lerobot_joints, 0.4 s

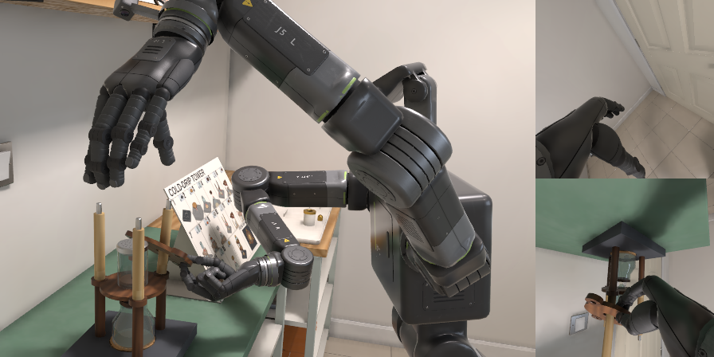R joints 94 12 -111 122 -11 -95 -41, 499 35 169, 88 -8 47, 43 57 -70, 2, tips 16 37 124, 25 53 125, 9 55 125, -10 43 56, -22 42 51. L joints 150 40 -110 51 74 -109 55, 519 482 467, 0 0 -100, -47 -88 0, 96, tips 15 12 123, 21 -106 124, 4 -106 125, -13 -107 122, -28 -104 102. Torso joints 204. Base. Camera 407 1069 597, -5 -97 -23, -100 4 6
{"right_j1.pos": 94.0, "right_j2.pos": 12.0, "right_j3.pos": -110.9, "right_j4.pos": 121.8, "right_j5.pos": -10.8, "right_j6.pos": -95.4, "right_j7.pos": -40.7, "right_grip.pos": 2, "right_thumb_x.pos": 15.6, "right_thumb_y.pos": 37.0, "right_thumb_z.pos": 124.1, "right_index_x.pos": 24.9, "right_index_y.pos": 53.1, "right_index_z.pos": 125.1, "right_middle_x.pos": 9.4, "right_middle_y.pos": 54.6, "right_middle_z.pos": 125.0, "right_ring_x.pos": -10.1, "right_ring_y.pos": 43.5, "right_ring_z.pos": 55.7, "right_little_x.pos": -22.2, "right_little_y.pos": 42.1, "right_little_z.pos": 50.7, "left_j1.pos": 150.0, "left_j2.pos": 40.4, "left_j3.pos": -110.3, "left_j4.pos": 51.2, "left_j5.pos": 74.4, "left_j6.pos": -108.6, "left_j7.pos": 54.8, "left_grip.pos": 100, "left_thumb_x.pos": 15.1, "left_thumb_y.pos": 12.0, "left_thumb_z.pos": 123.1, "left_index_x.pos": 21.1, "left_index_y.pos": -105.7, "left_index_z.pos": 124.2, "left_middle_x.pos": 4.0, "left_middle_y.pos": -106.2, "left_middle_z.pos": 125.3, "left_ring_x.pos": -12.5, "left_ring_y.pos": -106.9, "left_ring_z.pos": 121.6, "left_little_x.pos": -28.1, "left_little_y.pos": -104.4, "left_little_z.pos": 102.2, "t1.pos": 203.8, "forward.pos": 0.0, "left.pos": 0.0, "turn_left.pos": 0.0}

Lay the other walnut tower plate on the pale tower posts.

{"right_j1.pos": 94.4, "right_j2.pos": 12.0, "right_j3.pos": -110.2, "right_j4.pos": 122.0, "right_j5.pos": -9.6, "right_j6.pos": -95.2, "right_j7.pos": -41.2, "right_grip.pos": 0, "right_thumb_x.pos": 21.5, "right_thumb_y.pos": 71.0, "right_thumb_z.pos": 107.1, "right_index_x.pos": 20.0, "right_index_y.pos": 37.6, "right_index_z.pos": 117.9, "right_middle_x.pos": 4.4, "right_middle_y.pos": 37.6, "right_middle_z.pos": 115.0, "right_ring_x.pos": -10.3, "right_ring_y.pos": 43.7, "right_ring_z.pos": 55.6, "right_little_x.pos": -21.8, "right_little_y.pos": 42.1, "right_little_z.pos": 50.6, "left_j1.pos": 150.0, "left_j2.pos": 40.4, "left_j3.pos": -110.3, "left_j4.pos": 51.3, "left_j5.pos": 74.4, "left_j6.pos": -108.6, "left_j7.pos": 54.8, "left_grip.pos": 100, "left_thumb_x.pos": 15.1, "left_thumb_y.pos": 12.0, "left_thumb_z.pos": 123.1, "left_index_x.pos": 21.1, "left_index_y.pos": -105.7, "left_index_z.pos": 124.2, "left_middle_x.pos": 4.0, "left_middle_y.pos": -106.2, "left_middle_z.pos": 125.3, "left_ring_x.pos": -12.5, "left_ring_y.pos": -106.9, "left_ring_z.pos": 121.5, "left_little_x.pos": -28.1, "left_little_y.pos": -104.4, "left_little_z.pos": 102.2, "t1.pos": 203.8, "forward.pos": 0.0, "left.pos": 0.0, "turn_left.pos": 0.0}
